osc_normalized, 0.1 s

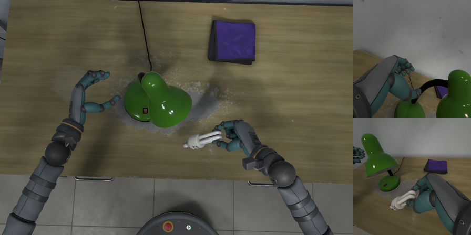R 467 -94 135, 2 70 -71, 100 0 2, 5, tips 15 33 124, 16 59 125, 6 46 62, -10 43 56, -22 42 51. L 584 202 197, 49 -79 -37, -87 -44 -22, 52, tips 15 -13 124, 21 -80 125, 4 -80 125, -12 -81 122, -27 -83 109. Camera 304 15 1177, 20 0 -98, 3 -100 0

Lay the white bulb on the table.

[0.045, -0.007, -0.004, -0.050, 0.022, -0.027, 1.00, 0.000, 0.000, 0.000, 0.000, 0.000, 0.000, 0.000, 0.000, 0.000, 0.000, 0.000, 0.000, 0.000, 0.000, 0.000, 0.000, 0.000, 0.000, 0.000, 0.000, 0.000, -0.09, 0.000, 0.000, 0.000, 0.000, 0.000, 0.000, 0.000, 0.000, 0.000, 0.000, 0.000, 0.000, 0.000, 0.000, 0.000]
